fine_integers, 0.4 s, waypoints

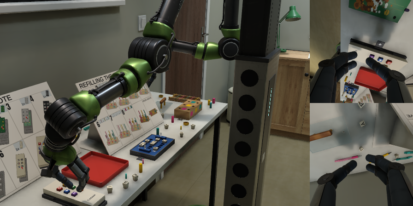R 437 -125 147, 26 16 -95, -2 99 15, 18, tips 0 -18 146, 12 18 147, -12 17 146. L 202 704 92, -11 -32 -94, 97 15 -17, 18, tips 0 18 146, 12 -17 147, -12 -17 147. Base. Camera -381 1338 604, 44 -84 -31, -88 -47 1
43726,-12457,14682,-53,28634,2276,1832,0,-1821,14561,1151,1759,14655,-1152,1684,14643,20176,70359,9183,19081,22910,-4911,1794,0,1817,14554,1151,-1707,14658,-1152,-1666,14661,0,0,0

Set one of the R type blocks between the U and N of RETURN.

56097,-14505,9879,2356,28074,2114,1880,0,-1892,14548,1152,1754,14649,-1151,1681,14619,20204,70334,9174,19081,22908,-4915,1813,0,1884,14618,1152,-1748,14637,-1152,-1700,14672,0,-11,-2
